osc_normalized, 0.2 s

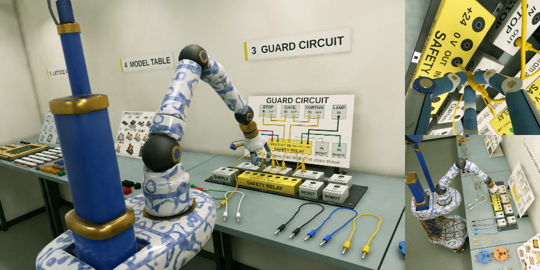R 623 14 847, 42 1 -91, 91 3 42, 13, tips 0 -17 146, 13 3 146, -13 3 146. Base. Camera -553 -697 1322, 73 64 -24, 63 -77 -12

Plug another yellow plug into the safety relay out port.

[0.001, -0.002, -0.029, 0.000, 0.000, 0.000, 1.00, 0.000, 0.000, 0.000, 0.000, 0.000, 0.000, 0.000, 0.000, 0.000, 0.000, 0.000, 0.000]
